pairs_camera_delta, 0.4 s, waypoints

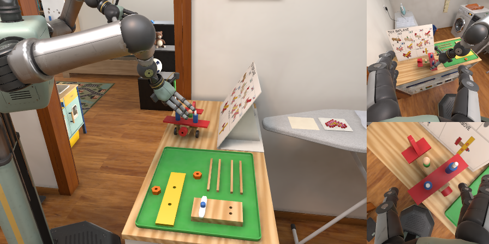R -34 -61 1222, 44 60 67, 64 33 -70, 126, tips 0 -74 145, 23 102 129, 0 73 147, -23 100 131. L -211 -402 1214, 79 60 -13, -47 47 -75, 126, tips 0 76 145, 23 -74 147, 0 -74 147, -23 -74 147. Base. Camera 659, -1 -88 -47

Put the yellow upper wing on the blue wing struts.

R: position x=+6 y=+17 z=-58 rotation rx=+8.6 ry=+10.8 rz=+11.4 grip=-16 thumb thumb_x=+0 thumb_y=+11 thumb_z=+0 index index_x=+0 index_y=+0 index_z=+0 middle middle_x=+0 middle_y=-11 middle_z=+0 ring ring_x=+0 ring_y=+3 ring_z=-2 | L: position x=+0 y=+0 z=-1 rotation rx=+0.1 ry=+0.0 rz=+0.0 | base forward=+0 left=+0 turn_left=+0.0
